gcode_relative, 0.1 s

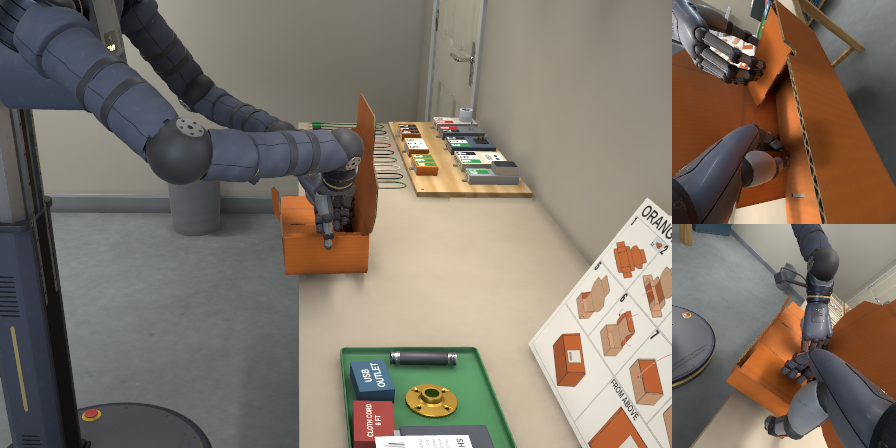R 519 -88 921, 1 -5 -100, -14 99 -5, 65, tips 15 8 125, 21 87 126, 4 89 125, -12 85 121, -28 86 109. L 542 110 858, 43 24 -87, -49 87 0, 0, tips 17 -58 121, 19 -72 124, 1 -58 130, -12 -54 121, -24 -56 109. Base. Camera 524 -1392 1505, 1 92 -40, 100 0 3

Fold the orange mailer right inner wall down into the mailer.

T1 G91 G1 X-0.4 Y-0.3 Z-5.0 A0.0 B0.0 C0.0 S45.4
T1 M100 (thumb) 0.1 3.4 0.1
T1 M100 (index) 0.0 -3.2 0.1
T1 M100 (middle) -0.2 -1.8 0.1
T1 M100 (ring) 0.0 -2.4 0.1
